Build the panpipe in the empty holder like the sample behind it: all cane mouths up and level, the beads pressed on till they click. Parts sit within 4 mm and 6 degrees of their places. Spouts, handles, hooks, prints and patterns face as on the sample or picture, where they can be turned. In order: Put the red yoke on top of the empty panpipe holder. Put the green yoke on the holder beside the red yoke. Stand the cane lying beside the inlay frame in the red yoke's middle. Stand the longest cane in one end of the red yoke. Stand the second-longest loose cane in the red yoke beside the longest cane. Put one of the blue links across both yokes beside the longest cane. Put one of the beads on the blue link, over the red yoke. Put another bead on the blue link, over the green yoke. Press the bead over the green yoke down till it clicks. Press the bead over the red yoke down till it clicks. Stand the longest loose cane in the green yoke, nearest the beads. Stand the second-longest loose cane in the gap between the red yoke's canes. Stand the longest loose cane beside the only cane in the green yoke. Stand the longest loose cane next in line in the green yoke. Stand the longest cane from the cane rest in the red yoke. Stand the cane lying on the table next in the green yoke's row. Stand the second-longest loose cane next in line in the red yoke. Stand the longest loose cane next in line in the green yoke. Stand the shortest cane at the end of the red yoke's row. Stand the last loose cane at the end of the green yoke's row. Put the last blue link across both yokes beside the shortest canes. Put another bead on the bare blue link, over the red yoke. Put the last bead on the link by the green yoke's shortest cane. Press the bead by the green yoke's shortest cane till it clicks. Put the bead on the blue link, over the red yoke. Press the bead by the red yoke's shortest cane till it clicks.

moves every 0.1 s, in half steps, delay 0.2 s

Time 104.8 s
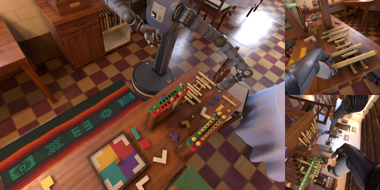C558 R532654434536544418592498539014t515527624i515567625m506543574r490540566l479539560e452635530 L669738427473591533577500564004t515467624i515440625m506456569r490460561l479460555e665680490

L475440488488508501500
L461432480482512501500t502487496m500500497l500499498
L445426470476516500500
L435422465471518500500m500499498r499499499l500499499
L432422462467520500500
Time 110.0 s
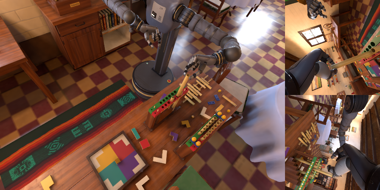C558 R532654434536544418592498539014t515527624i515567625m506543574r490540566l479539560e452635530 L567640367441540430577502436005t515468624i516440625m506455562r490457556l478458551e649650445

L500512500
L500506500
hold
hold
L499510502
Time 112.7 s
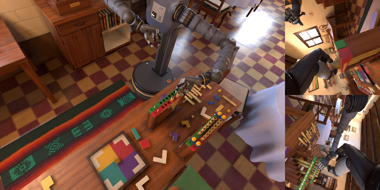C558 R532654434536544418592498539014t515527624i515567625m506543574r490540566l479539560e452635530 L567681367441540430577501436006t515468624i515439626m506455562r490457556l478458551e654657450

L499502502t500503500
Li499498500m500500502r500501501l500501501
Lr500501502l501503503
L500500500i500499500m500501507r500502506l500501504
L500498500m500501504r500501504l500501503
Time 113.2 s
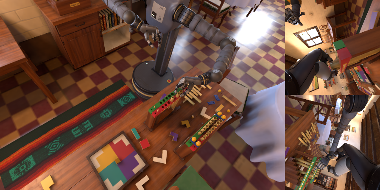C558 R532654434536544418592498539014t515527624i515567625m506543574r490540566l479539560e452635530 L567681367441540430577501436012t515472624i515435626m506455563r490458556l478459551e654657450

L500490500m500501507r500501507l501501505
L500480500m500500505l501501504
L499458502m500500505r500501503l501500504
L499436502r500500501
L500418500r500500501l500500501
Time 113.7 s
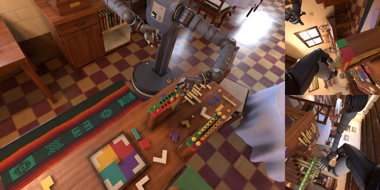C558 R532654434536544418592498539014t515527624i515567625m506543574r490540566l479539560e452635530 L567678367441540430577501436012t515472624i515434626m507457572r490460565l479461558e654657450

L500412500e492496489
L500428500
L500452500
L500478500
L500492500
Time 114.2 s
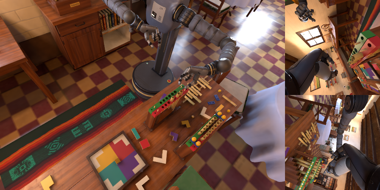C558 R532654434536544418592498539014t515527624i515567625m506543574r490540566l479539560e452635530 L567659367441540430577501436012t515472624i515434626m507457574r490460566l479461559e652655448

hold
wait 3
L499498502
L499496502498500499500
L500494500
L498492499499500497500
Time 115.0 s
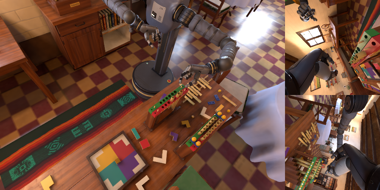C558 R532654434536544418592498539014t515527624i515567625m506543574r490540566l479539560e452635530 L567657367441540430577501436012t515472624i515434626m507457574r490460566l479461559e652655448

L498488499497502496500e499488497
L497486501497502496500e501482498
L495486502497500496500e501484498
L493484501495500496500e497490496
L493484501495502496500e498488495
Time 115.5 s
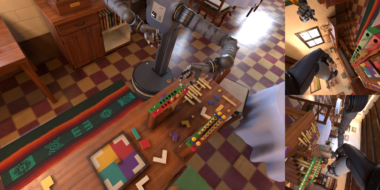C558 R532654434536544418592498539014t515527624i515567625m506543574r490540566l479539560e452635530 L567654366442540430576498435012t515472624i515434626m507457574r490460566l479461559e652652447

L490482502495504496500e496486494
L488484503495504496500e495486491
L485482504495504496500e495486491
Re502498501 L483482503495504496500e493484492
L479482503495504496500e489488490
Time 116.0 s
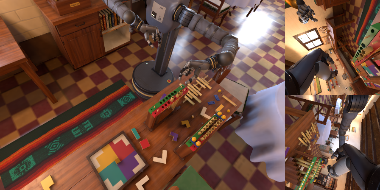C558 R532654434536544418592498539014t515527624i515567625m506543574r490540566l479539560e452635530 L564650367441539429575492434012t515472624i515434626m507457574r490460566l479461559e651649446

L475486506495504496500e486490487
L472484507495506496500e486490487
L472488507497506496500e486492487
L472490507496506498500e484496486
L472492507498506499500
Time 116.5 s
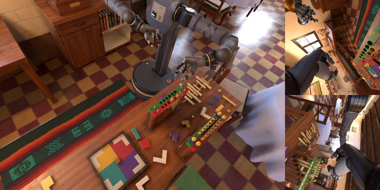C558 R532654434536544418592498539014t515527624i515567625m506543574r490540566l479539560e452634530 L558646368440539430571486431012t515472624i515434626m507457574r490460566l479461559e648646443

L472496509498506499500
L472498509500506500500
L474500508500506500500e485502489
L475502506502506501500e487504490
L479504508501504503500e492502494
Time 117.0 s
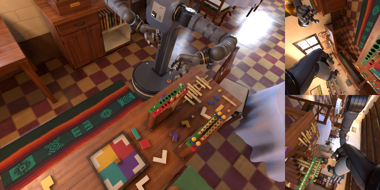C558 R532654434536544418592498539014t515527624i515567625m506543574r490540566l479539560e452635530 L550644370436539433567485427012t515472624i515434626m507457574r490460566l479461559e644645440

L482506505503504504500e495500496
L487510505503504504500e497502496
L492512503503502504500e501502498
L496512503505500504500e503502504
L502510501505500504500e505500504
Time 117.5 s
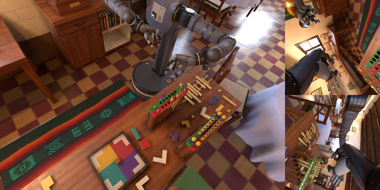C558 R532654434536544418592498539014t515527624i515567625m506543574r490540566l479539560e452635530 L545646372433538437565488425012t515472624i515434626m507457574r490460566l479461559e642645438

L507514499505500504500e506500505
L511514496505498504500e510502507
L516516494505496504500e511502510
L520514494505494504500e513500510
L525514494503494504500e515498511
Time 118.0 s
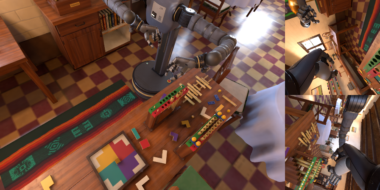C558 R532654434536544418592498539014t515527624i515567625m506543574r490540566l479539560e452635530 L547650372432539438566494425012t515472624i515434626m507457574r490460566l479461559e643646439

L527512495503494504500
L528512493504494502500
L528512493504494502500
L529512494504494502500
Re500498500 L531510495504494502500e459662488
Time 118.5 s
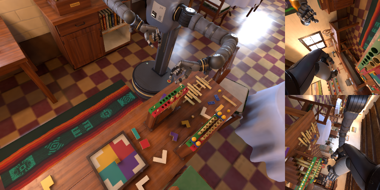C558 R532654434536544418592498539014t515527624i515567625m506543574r490540566l479539560e452635530 L553653370434539435570498428012t515472624i515434626m507457574r490460566l479461559e647646442

L531508495502492501500e491600500
L524508496504494502500e469638490
L517514497504494502500e469624490
L511514496505496503500e468604487
L502514496505496503500e469582486
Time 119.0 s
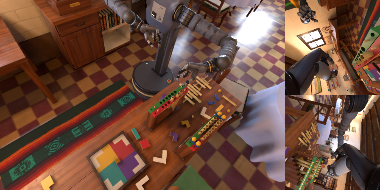C558 R532654434536544418592498539014t515527624i515567625m506543574r490540566l479539560e452634530 L564655368439539431574499433012t515472624i515434626m507457574r490460566l479461559e650652446

L499510497e477558492
L501504498502498501500e490526498
L507500499e501504503
L506498501500498500500e503500504
Le503500504
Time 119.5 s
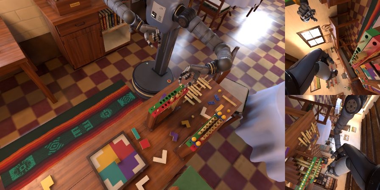C558 R532654434536544418592498539014t515527624i515567625m506543574r490540566l479539560e452634530 L566657367440541431576502435012t515472624i515434626m507457574r490460566l479461559e647665445

hold
hold
hold
L509504504503498499500
L521512507507494499500t500504500i500496500e509510513
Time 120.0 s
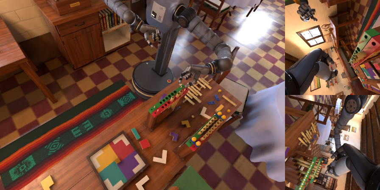C558 R532654434536544418592498539014t515527624i515567625m506543574r490540566l479539560e452634530 L567657367441540430577502436012t515472624i515434626m507457574r490460566l479461559e648665446

L539524511515490496500t500512500i500488500e519508525
L555534515522486495500t500520500i500480500e525506532
L567542518528482493500t500517500i500483500e527510537
L572546520530480492500
L575548519531480490500
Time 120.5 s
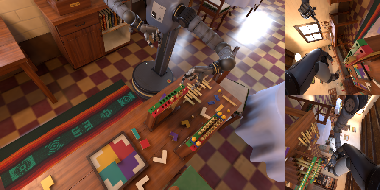C558 R532654434536544418592498539014t515527624i515567625m506543574r490540566l479539560e452634530 L576663369448551431582507443035t515487625i515418626m507457574r490460566l479461559e651667450

L573548519530478492500
L573552519532478493500
L575556519533480491500
L576560518531480490500e512512527
L574566517530480492500e510514527
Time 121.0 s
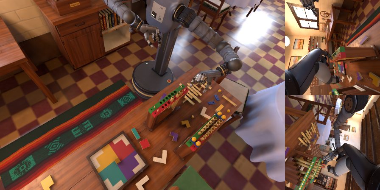C558 R532654434536544418592498539014t515527624i515567625m506543574r490540566l479539560e452634530 L597678374465573441592514463044t515494624i515413626m507457574r490460566l479461559e657671460

L574572517530480492500
L574574517530480492500
L574574517531480490500
L574574517531480490500
L574574517530478492500
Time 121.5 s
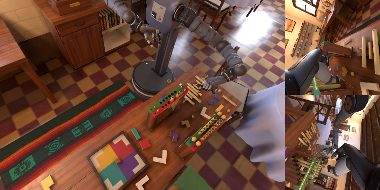C558 R532654434536544418592498539014t515527624i515567625m506543574r490540566l479539560e452634530 L618697379481589459598514485044t515494624i515413626m507457574r490460566l479461559e660674467

L574574517530478492500e503500504
L574574517530480492500
L572574516528480491500
L567570513528482491500
L560560513526484492500e489500477
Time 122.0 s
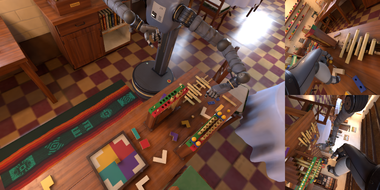C558 R532654434536544418592498539014t515527624i515567625m506543574r490540566l479539560e452635530 L638717384494598483599508507044t515494624i515413626m507457574r490460566l479461559e661673469

L542542509518488495500e487508481
L528528506511492496500e492504489
L514512504
L504502502
hold
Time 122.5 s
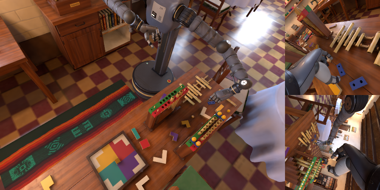C558 R532654434536544418592498539014t515527624i515567625m506543574r490540566l479539560e452634530 L651730387500600500598500519044t515494624i515413626m507457574r490460566l479461559e659673464

hold
L498506499
L497516501
L499528502500498500500
L499540502t500496500i500503500
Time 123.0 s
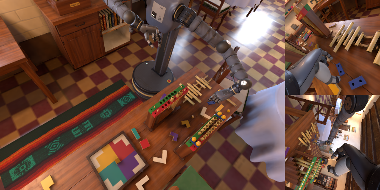C558 R532654434536544418592498539014t515527624i515567625m506543574r490540566l479539560e452634530 L651731387500600500598500519044t515494624i515413626m507457574r490460566l479461559e659673464

L500540500t500495500
L500536500t500495500i500504500
L500524500t500496500i500504500
L499512502t500496500i500504500
L500504500i500504500
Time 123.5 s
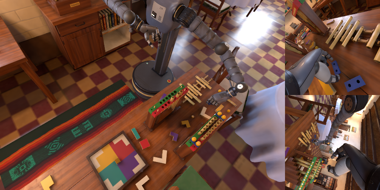C558 R532654434536544418592498539014t515527624i515567625m506543574r490540566l479539560e452634530 L650740388500600500598500520037t515489624i515416626m507457574r490460566l479461559e657676463

Lt500497500i500504500
Lt500497500i500505500
Lt500496500i500505500
Lt500496500
hold
Lt501492499i501509499m500500497r500500497l500500498
L502496501t501487498i501513498l501500497
L499486502t501488498m500500497r500500497
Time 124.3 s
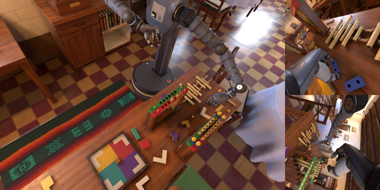C558 R532654435536544418592498539014t515527624i515567625m506543574r490540566l479539560e452634530 L650741387500600500598500520031t515484625i515420626m507457574r490460566l479461559e656676462

L496470500500502500500t501486498i501514498m500500497r500500497l501499497
L491456500500504500500m500500497r500500497
L475442497500510500500m500500497r500500497l500500498
L460436495500516500500m500500497r500500497l500500498
L442430491500524500500
